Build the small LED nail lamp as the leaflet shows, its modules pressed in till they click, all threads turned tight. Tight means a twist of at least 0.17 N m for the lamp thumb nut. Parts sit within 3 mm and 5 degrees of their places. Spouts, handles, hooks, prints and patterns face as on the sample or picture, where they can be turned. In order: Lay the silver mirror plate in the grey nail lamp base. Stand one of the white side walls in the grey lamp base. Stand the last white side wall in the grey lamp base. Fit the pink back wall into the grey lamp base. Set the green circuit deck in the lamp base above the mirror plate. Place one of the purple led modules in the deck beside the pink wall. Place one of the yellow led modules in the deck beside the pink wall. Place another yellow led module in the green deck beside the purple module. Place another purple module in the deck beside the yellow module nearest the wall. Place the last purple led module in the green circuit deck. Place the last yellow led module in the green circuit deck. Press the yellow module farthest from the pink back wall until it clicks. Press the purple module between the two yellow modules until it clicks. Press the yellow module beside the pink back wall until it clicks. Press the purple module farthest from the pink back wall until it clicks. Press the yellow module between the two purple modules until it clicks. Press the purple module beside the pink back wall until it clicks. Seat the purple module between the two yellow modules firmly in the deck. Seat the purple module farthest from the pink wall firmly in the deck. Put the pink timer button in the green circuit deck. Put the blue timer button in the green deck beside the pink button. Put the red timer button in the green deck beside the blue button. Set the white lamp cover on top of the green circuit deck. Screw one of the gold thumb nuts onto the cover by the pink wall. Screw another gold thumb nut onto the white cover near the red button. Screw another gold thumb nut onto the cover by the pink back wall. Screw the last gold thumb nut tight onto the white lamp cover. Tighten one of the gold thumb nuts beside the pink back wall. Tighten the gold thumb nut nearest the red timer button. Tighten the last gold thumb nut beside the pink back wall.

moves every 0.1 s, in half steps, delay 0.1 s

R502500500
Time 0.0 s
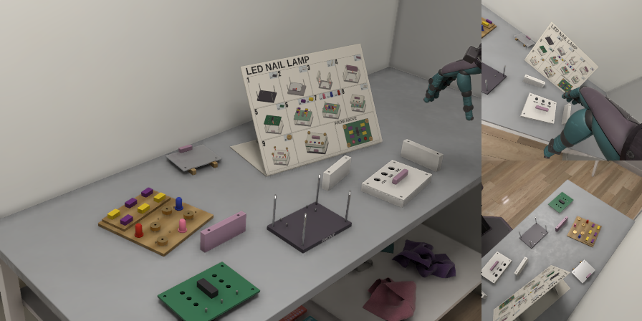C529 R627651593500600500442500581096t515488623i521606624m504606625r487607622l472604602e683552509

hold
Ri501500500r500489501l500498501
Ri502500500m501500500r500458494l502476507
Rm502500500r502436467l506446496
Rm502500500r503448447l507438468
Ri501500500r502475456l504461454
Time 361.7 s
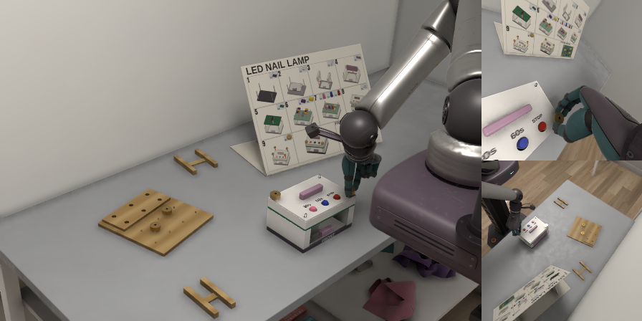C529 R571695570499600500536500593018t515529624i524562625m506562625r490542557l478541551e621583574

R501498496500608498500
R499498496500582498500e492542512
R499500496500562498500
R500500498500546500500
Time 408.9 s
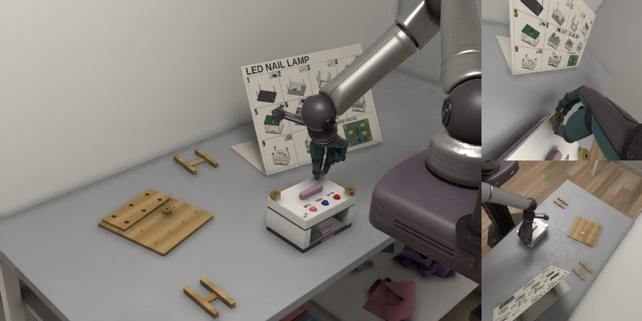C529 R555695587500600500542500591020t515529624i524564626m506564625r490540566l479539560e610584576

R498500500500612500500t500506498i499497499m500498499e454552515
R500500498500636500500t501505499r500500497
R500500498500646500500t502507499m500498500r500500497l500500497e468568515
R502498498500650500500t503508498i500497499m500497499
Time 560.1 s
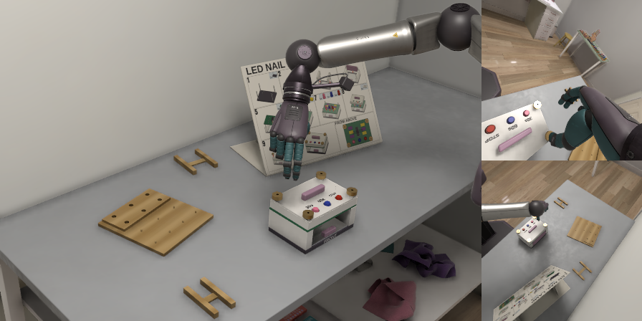C529 R537671554499600501479501402060t515509624i524584625m506584625r490541566l479539559e625605594

R514468487
hold
R505492495
hold
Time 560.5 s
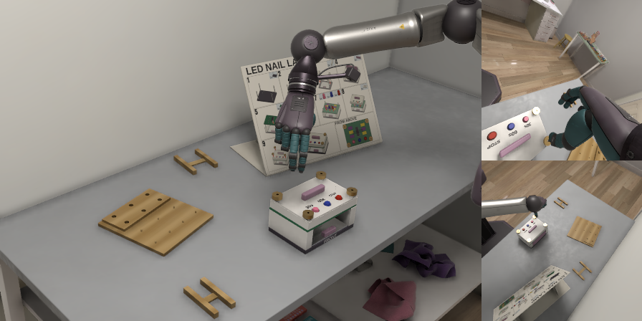C529 R538666553500600501479501402060t515509624i524584625m506584625r490541566l479539559e627601595

hold
hold
hold
hold
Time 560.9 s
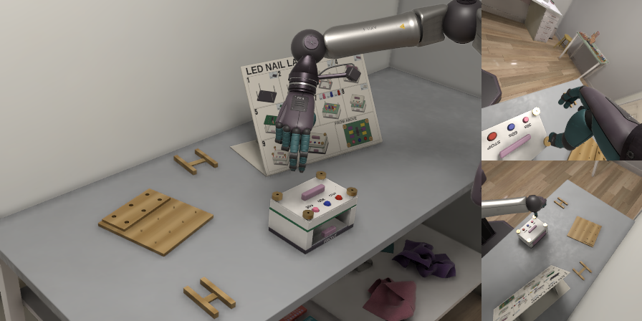C529 R539666552500600501479500402060t515509624i524584625m506584625r490541566l479539559e627600595

hold
hold
hold
hold
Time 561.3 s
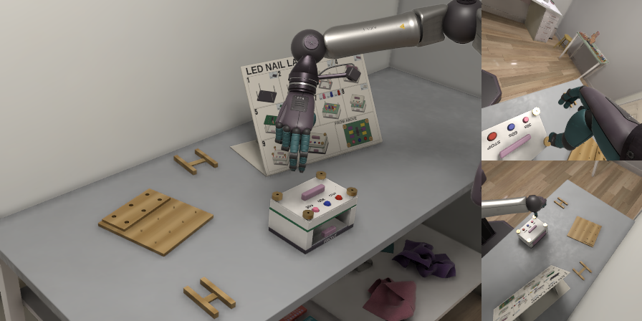C529 R539666552500600500479500402060t515509624i524584625m506584625r490541566l479539559e627601595

done
